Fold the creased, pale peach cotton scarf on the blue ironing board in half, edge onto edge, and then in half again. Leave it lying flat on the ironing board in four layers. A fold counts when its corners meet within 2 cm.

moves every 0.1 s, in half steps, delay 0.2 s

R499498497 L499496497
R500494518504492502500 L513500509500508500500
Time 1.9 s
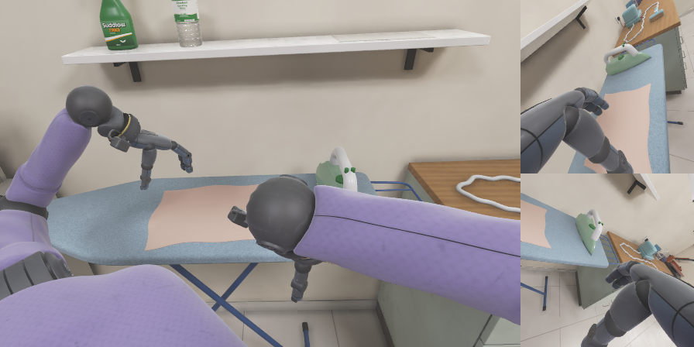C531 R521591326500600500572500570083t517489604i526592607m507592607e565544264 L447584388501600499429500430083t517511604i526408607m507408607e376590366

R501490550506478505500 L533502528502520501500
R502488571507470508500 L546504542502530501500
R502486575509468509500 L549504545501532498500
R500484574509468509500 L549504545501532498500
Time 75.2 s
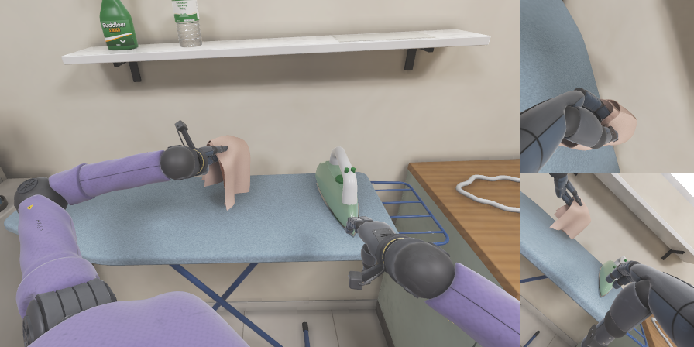C531 R548614357499593538496462593083t517489604i526592606m507592606e590588256 L472594430571506570555434450000t517468607i526452608m507452608e385586374

L527516469
L528514467498500499500
L528512467497500496500
L525508473497500496500
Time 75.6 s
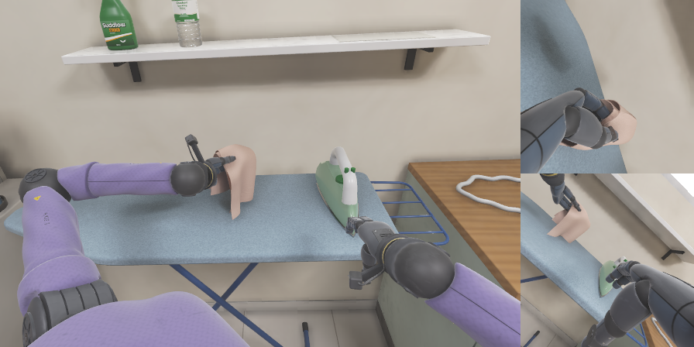C531 R548614357499593538496462593083t517489604i526592606m507592606e590588256 L478599425571507570557435449000t517468607i526452608m507452608e389580375

L517506480
L508502488498500499500e512494506
hold
hold
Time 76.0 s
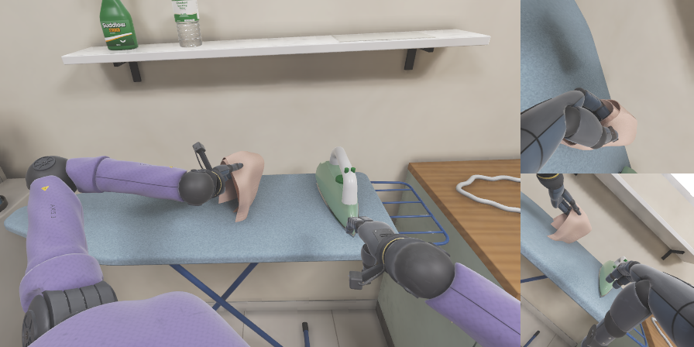C531 R548614357499593538496462593083t517489604i526592606m507592606e590588256 L482601421571507570556434450000t517468607i526452608m507452608e393576377

hold
hold
hold
hold
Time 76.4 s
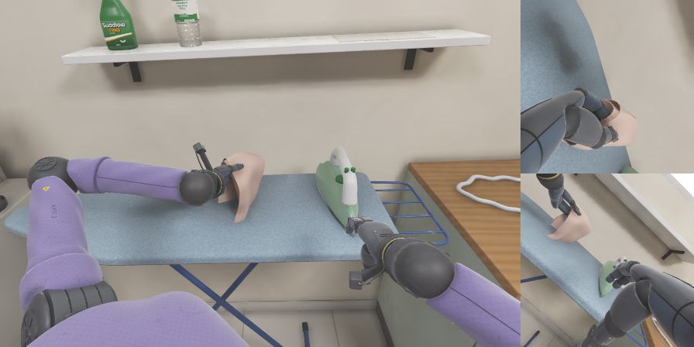C531 R548614357499593538496462593083t517489604i526592606m507592606e590588256 L481601421571507570555433450000t517468607i526452608m507452608e393576377

hold
hold
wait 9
R534508477 L513458484491502491500
R569520459502498501500 L525424468482504482500
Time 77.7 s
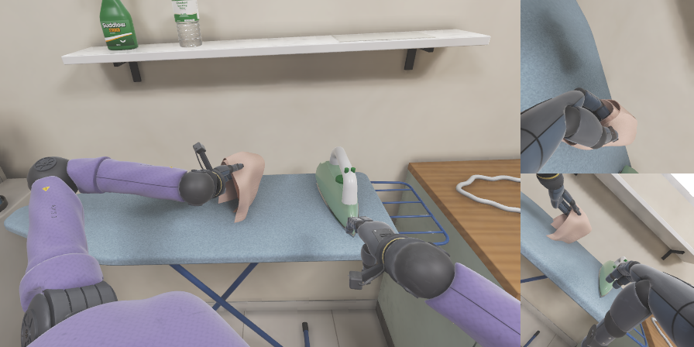C531 R548614357499593538496462593083t517489604i526592606m507592606e590588256 L481601421571507570555433450000t517468607i526452608m507452608e393576377

R586524447 L536422451481504481500
R583524448500498500500 L543442443480506483500
R581524452500496500500 L550468434481508484500e537456499
R578522454 L555488425483508485500e545458501
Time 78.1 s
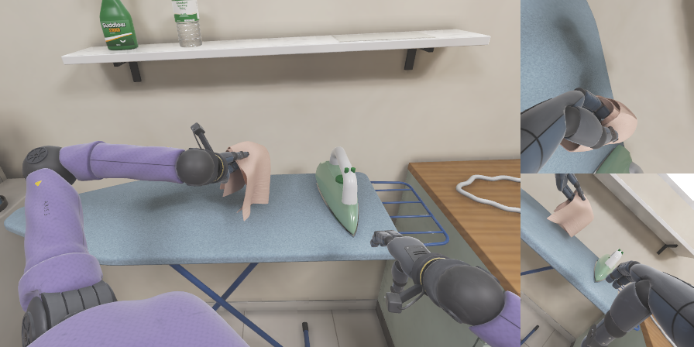C531 R564619347498592538495462592083t517489604i526592606m507592606e596592241 L489587412574507567545420459000t517468607i526452608m507452608e396567375

R562518462500498500500 L556500418482506486500e552456500
R539512473 L557500417482508486500e555456497
R518504487 L557500417482508486500e556458495
L557500419481508488500e560460493
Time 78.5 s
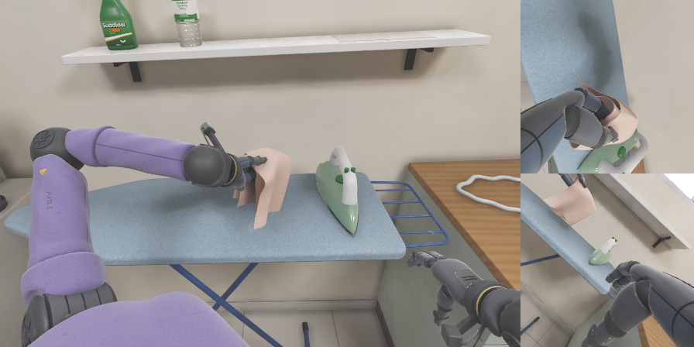C531 R577624340497592538493462592083t517489604i526592606m507592606e598594230 L501586396578508562534411468000t517468607i526452608m507452608e406558374

L557500419481508488500e563464492
L556498418484508487500e563468492
L557498417482508486500e564472490
L556500418482508486500e565476488
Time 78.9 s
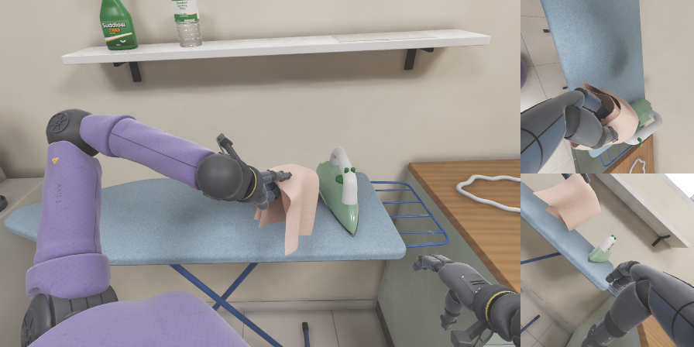C531 R578624339497593538493462592083t517489604i526592606m507592606e598594229 L513587378582508557524405479000t517468607i526452608m507452608e419549372

L557500419482508486500e565478487
L554500422484508487500e564482486
L545500435486508488500e557496494
L531498453488506492500e550524517
